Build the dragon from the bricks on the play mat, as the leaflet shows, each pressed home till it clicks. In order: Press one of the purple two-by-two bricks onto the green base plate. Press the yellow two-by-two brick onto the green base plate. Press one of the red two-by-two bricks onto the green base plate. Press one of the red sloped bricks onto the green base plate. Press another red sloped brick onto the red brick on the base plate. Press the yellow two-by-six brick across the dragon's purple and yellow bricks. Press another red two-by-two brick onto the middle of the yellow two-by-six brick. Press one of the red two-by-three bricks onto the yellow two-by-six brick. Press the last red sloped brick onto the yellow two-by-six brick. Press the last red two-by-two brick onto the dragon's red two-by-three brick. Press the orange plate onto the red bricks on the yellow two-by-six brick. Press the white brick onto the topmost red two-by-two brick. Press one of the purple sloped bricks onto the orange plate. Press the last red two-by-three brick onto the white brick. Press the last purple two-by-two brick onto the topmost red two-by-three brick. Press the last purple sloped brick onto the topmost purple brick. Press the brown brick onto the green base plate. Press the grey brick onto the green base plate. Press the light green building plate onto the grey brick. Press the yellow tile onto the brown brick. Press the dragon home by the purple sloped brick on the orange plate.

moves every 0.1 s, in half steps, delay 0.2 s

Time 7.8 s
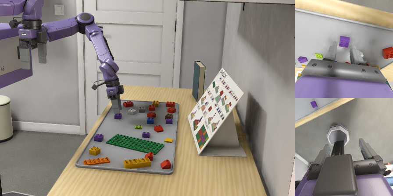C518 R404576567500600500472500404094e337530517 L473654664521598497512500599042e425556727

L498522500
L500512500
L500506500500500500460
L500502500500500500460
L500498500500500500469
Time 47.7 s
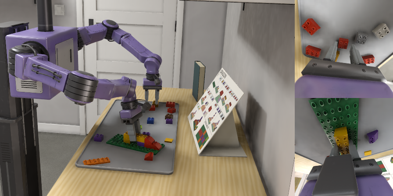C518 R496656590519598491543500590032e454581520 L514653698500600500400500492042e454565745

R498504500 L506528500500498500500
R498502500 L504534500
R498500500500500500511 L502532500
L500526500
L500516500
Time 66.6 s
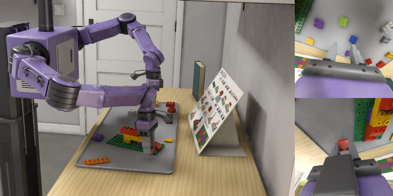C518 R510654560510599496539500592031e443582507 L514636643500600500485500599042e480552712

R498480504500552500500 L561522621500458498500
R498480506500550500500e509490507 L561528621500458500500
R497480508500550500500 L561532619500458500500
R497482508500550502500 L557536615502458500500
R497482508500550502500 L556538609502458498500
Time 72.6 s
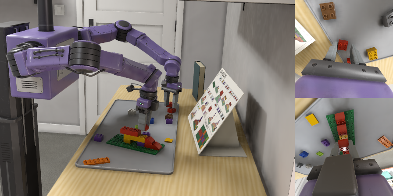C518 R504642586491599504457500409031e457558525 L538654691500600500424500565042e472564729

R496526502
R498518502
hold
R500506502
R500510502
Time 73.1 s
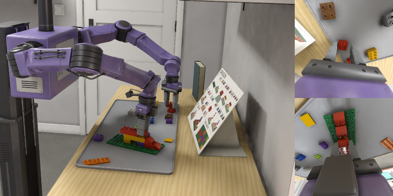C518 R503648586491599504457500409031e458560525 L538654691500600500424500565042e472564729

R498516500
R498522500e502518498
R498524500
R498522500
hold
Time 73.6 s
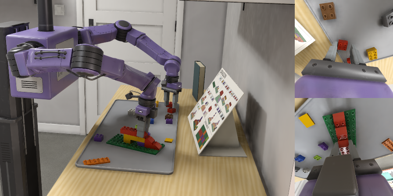C518 R503649587491600504458500409031e458561526 L538654691500600500424500565042e472564729

hold
R498514500 L508512501500498502500
R498506500 L512522503
R500504500 L512532503
R500502500502500502511 L508534503500498500500
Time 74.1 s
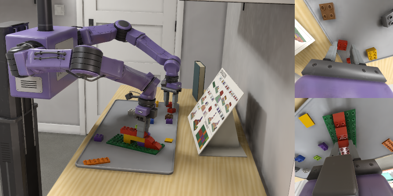C518 R503650587491600504458500409031e458562526 L538654691500600500424500565042e473564729

L504528502
L502520500
R498496498 L500512500
R498492498 L500506500500500500460
R498478498 L500500500500500500460
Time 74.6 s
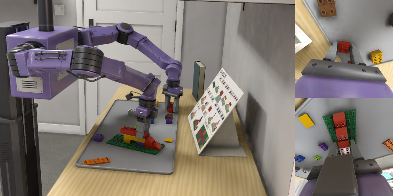C518 R503650587490599505458500409042e458562525 L540660691499600500423500564042e474567727

R494462496 L500500500500500500460
R478448480498492498500e474472470
R453444460498484498500 L500496500
R427454436498472496500 L498482500502498500500
R408472418498462496493 L496462494
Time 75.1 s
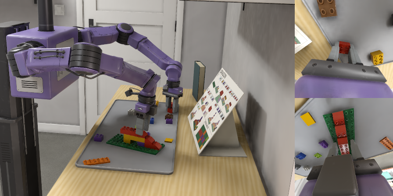C518 R502645586491599505458500409042e456559524 L540660691500600500423500564031e474567727

R397492410498456496500e405500406 L486440477500496500500
R391504407498454496500e395516407 L475426458500494500500
R391516409498454496500e385534409 L459424431500492500500
R393524409498454494500 L449432412500492500500
R401534414498454494500 L440446395500492502500
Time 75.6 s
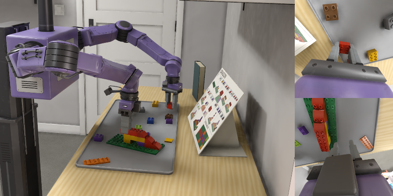C518 R487639572493600502479501402035e440556507 L539654689500600500422500562031e473563728

R408544420498452494500 L437456389500494502500
R425550438500452496500 L435466384500494500500
R444552453500454496500 L433474386500494500500e519488467
R464546471500462496500 L433478384500492500500
R481538484500470496500 L431482384500492502500
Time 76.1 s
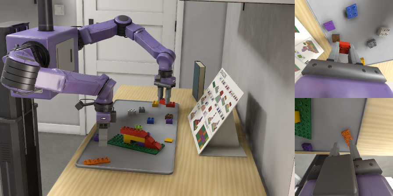C518 R465646553498600500515500401035e415565492 L527641668500600500418500558031e474556725

R493524493 L431486382500492500500
L431488382498492500500
L431492382498494500500
L431492382498494500500
L431496380500494500500
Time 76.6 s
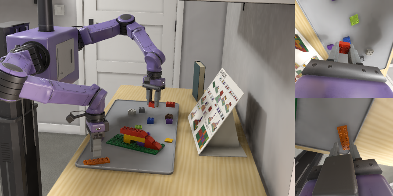C518 R460653550500600500534500406035e408570491 L513637644500600501415499553031e479554715

L431498380500492500500
L431500380498492500500
L431504382498492500500
L435508388498494500500
L438512395498494500500
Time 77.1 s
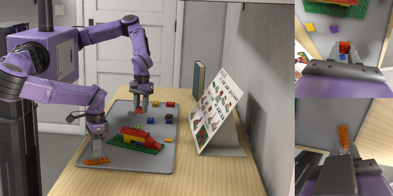C518 R460653550500600500534500406035e408570491 L499636620500600501413499549031e485553697

L447518410498494500500
L456522424498492500500
L470524449
L482522469
L493516485500498500500
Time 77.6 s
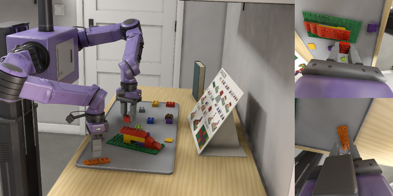C518 R460653550500600500534500406035e408570491 L487639599500600500411500545031e486557678

hold
hold
hold
hold
hold
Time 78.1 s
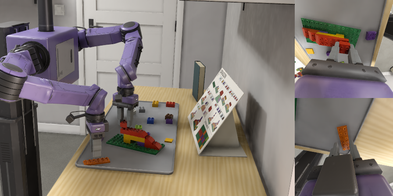C518 R460653550500600500534500406035e408570491 L485642595500600500410500543031e486559674

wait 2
L500502498
L500504498
L500508498
L500508498
L502506500
L504504500
L504510500
L500518500
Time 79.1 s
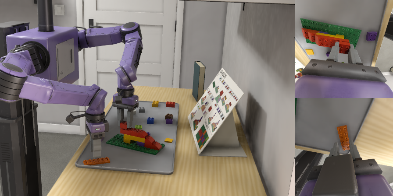C518 R460653550500600500534500406035e408570491 L485643595500600500410500543031e486559673

L500524500
L500528500
hold
L500526500500500500500
hold
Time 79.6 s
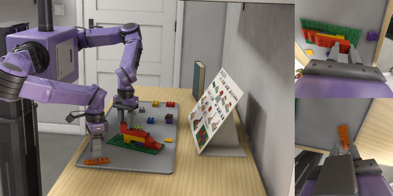C518 R460653550500600500534500406035e408570491 L485644595500600500410500543031e486560673

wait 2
R504512496 L500516500
R506522494500500502500 L500508500
R506532494 L500506500
R506534496 L500504500500500502511
R502530500
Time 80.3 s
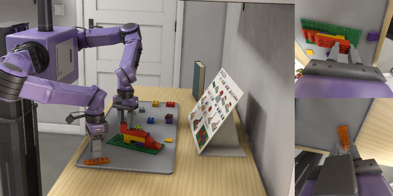C518 R460655550500600500534500406035e408570491 L485644595501600500410501543031e486560673

R502522500 L500502500
R500512500
R500506500500500500465 L500496500
L500482500
L506464506
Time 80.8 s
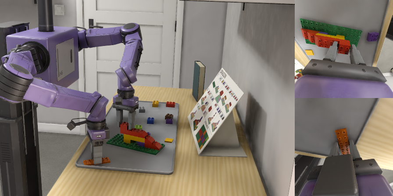C518 R461660549499600500534500406035e411570491 L485645595500600500410500543041e487560673

L516452529
R500498500500498500500 L529450559
R502482500500492500500 L535460591
R508460501500484500500 L537474613
R524430504498476500500 L532488627
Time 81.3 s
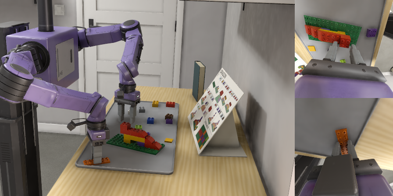C518 R461660549500600500534500406025e411570491 L487638598500600499410500543042e486557678

R539412511498468500500 L526496632
R566408527500464500500e553462516 L519504636
R587414547500460500500e588454531 L515508638
R599430570500460500500e613452545 L511514637
R603446586500460500500e627458562 L507518637
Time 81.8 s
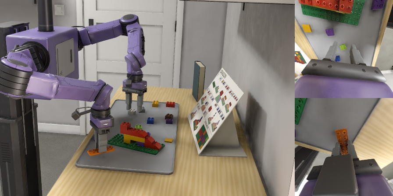C518 R466647551500600500549500413025e413566492 L494635623500600499410501543042e483553702

R600462602500462500500 L501522637
R593476612502462498500 L495524636
R579490617502460498500 L489530636
R567502616502460498500e597502588 L485536633
R548514604502460498500e578516576 L482542625
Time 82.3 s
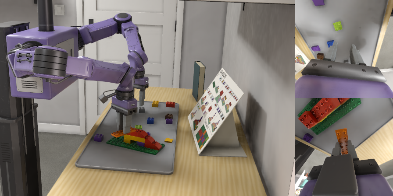C518 R487636568499600499571500430025e438557504 L495638651500600499410501543042e472554726

R529526587502462498500 L477546613
R513530559502468498500 L475550590
R503530536502476498500 L475550566
R499520516500486498500 L481546543
R498512506500492500500 L486536523
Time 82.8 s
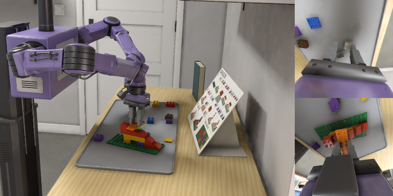C518 R496639588500600500588500452025e454559520 L491646675500600499410501543042e455561744

R500504500 L493522509
L496512504
L498504502502498500500
hold
L500500500
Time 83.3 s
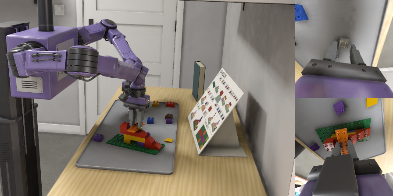C518 R496641590500600500591500458025e455561521 L489653680500600499410500543042e451565747

hold
hold
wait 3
R498506500
R496512500
R496514500
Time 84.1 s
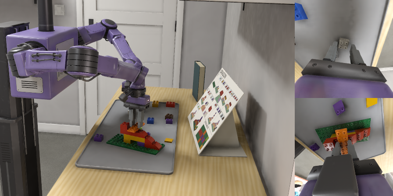C518 R496641590500600500591500458025e455561521 L489654681500600500409500542042e451564747

R498512500
R502506500
R502506500
R502510500
R500518500
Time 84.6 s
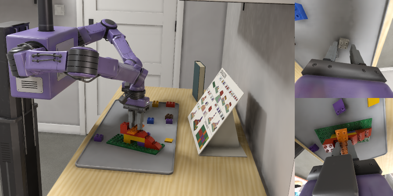C518 R496644590500600500591500458025e455562521 L489654681500600500409500542042e451564747

R498524500
R498526500e504518502
R498526500e504520502
hold
hold
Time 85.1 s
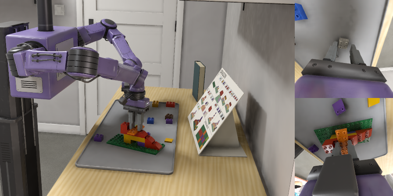C518 R496644590501600500591500458025e456562522 L488653681500600500409500542042e451564747

hold
R498516500 L504510498
R498508500 L506520498
R498506500 L506532498
R498504500500498502511 L504534500
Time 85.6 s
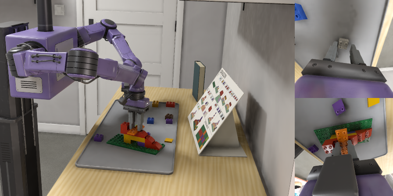C518 R496644590501600500591499457025e456563521 L488654680500600500409500542042e451565747

L500528500
R500500500 L500520500
R500498500500500500500 L500512500
R500494500 L500506500500502500460
R500480500 L500502500500502500460
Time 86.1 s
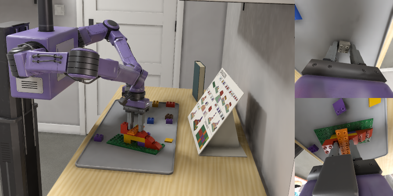C518 R496645590500600500591500458036e456563521 L489660680500600500409500542042e454565745

R504462498 L500500500500500500466
R525444494500496500500e496478500
R549436488500494500500e500482504 L500496500e496506504
R582452480500488500500e511496517 L500480498
R606478474500486500506e522512530 L498462496
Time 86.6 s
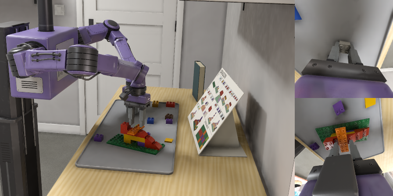C518 R497640590500600500591500458036e455560521 L489660680500600500409500542031e454565745

R623502472500482500500e531532541 L499436482
R627516470500482500500 L499418464
R625522470500482498500 L497412434
R619522471500482498500 L495418409
R604518474500482498500 L495430389
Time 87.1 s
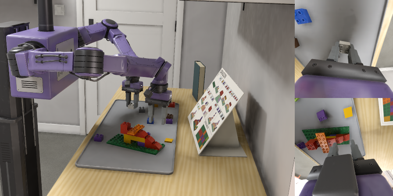C518 R520635584499600500595501469042e459563527 L489650677500600500409500542031e452564746

R588512479500482498500e525538560 L494442377
R563508485500484498500 L492456371
R545504490500488498500 L493464367
R525502492 L493472363
L493478361
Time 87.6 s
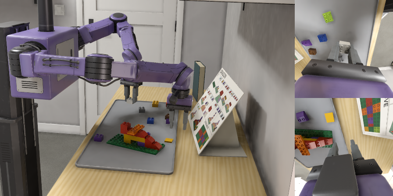C518 R538638580499600500598501480042e465570540 L488637657500600501409500542031e467554732

L491484359
L491488359
L493492359
L493498361
L495504365
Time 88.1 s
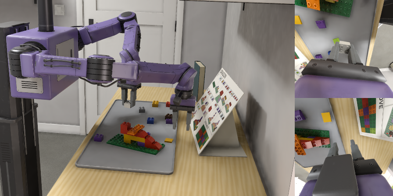C518 R541638579500600500598500483042e466571543 L487632626500600501409499542031e481550708

L494510375
L494516393
L495522413
L499526440498502498500
L501526464
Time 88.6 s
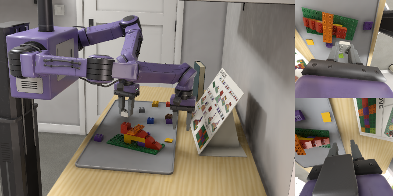C518 R541638579500600500598500483042e466571542 L485633601499600501409499542031e486553682

L501518484
L500510494
hold
hold
hold
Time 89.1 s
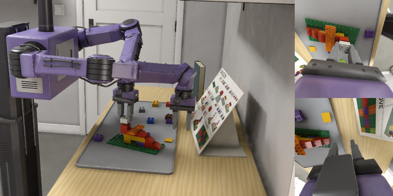C518 R541638579500600500598500483042e466571542 L485637595500600500410500543031e486556674

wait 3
L500502500
L502504500
L502506500
L502506500
L502506500
L502504500
L502510500
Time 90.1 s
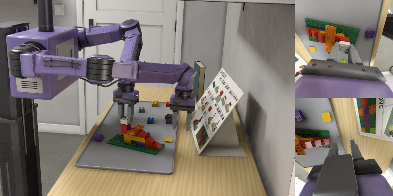C518 R541638579500600500598500483042e466571542 L485638595500600500410500543031e486556674

L500518500
L500524500
L500526500
L500526500
L500526500500500502500
